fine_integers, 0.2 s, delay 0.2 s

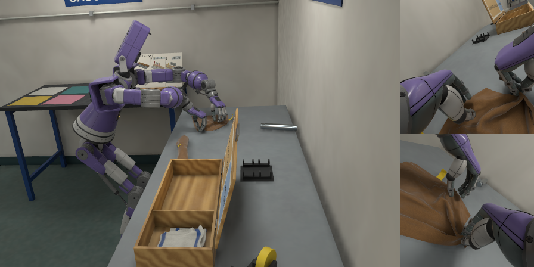R 537 -80 879, 0 0 -100, 100 0 0, 0, tips 16 41 125, 23 52 126, 5 49 126, -13 47 122. L 629 0 902, -6 -18 -98, -72 69 -8, 24, tips 15 -27 125, 21 -66 126, 4 -66 125, -13 -67 121. Base. Camera 795 -2041 1628, -12 92 -37, 99 11 -6
53707,-8016,87928,-22221,-22194,56,0,1554,4062,12480,2275,5159,12610,521,4884,12623,-1266,4726,12203,62859,9,90222,11689,-27693,2164,2400,1520,-2736,12456,2103,-6642,12567,391,-6631,12496,-1286,-6699,12121,0,0,0

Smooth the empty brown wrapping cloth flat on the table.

53663,-8029,87761,-22220,-22193,58,0,1916,7331,10794,1906,3122,11646,494,3689,11938,-1266,4722,12204,62865,2,89475,11688,-27690,2162,2382,1499,-2762,12417,2101,-6648,12566,389,-6636,12493,-1279,-6652,12188,-2,-10,0
